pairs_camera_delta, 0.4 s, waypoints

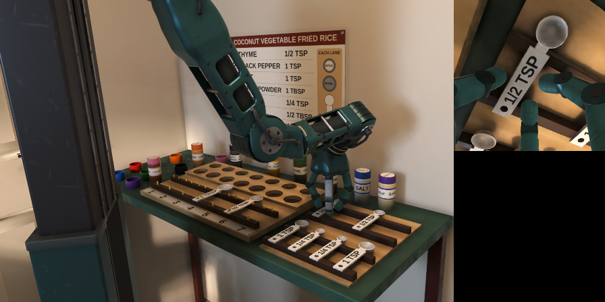R 262 140 1030, 8 96 27, 67 15 -72, 33, tips 0 -35 153, 17 10 153, -17 10 153. Base. Camera 479, -7 -96 -28

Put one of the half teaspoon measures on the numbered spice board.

position x=+0 y=+8 z=+3 rotation rx=+0.0 ry=+0.0 rz=-0.1 grip=+1 thumb thumb_x=+0 thumb_y=+0 thumb_z=+0 index index_x=+0 index_y=+0 index_z=+0 middle middle_x=+0 middle_y=+0 middle_z=+0 | base forward=+0 left=+0 turn_left=+0.0
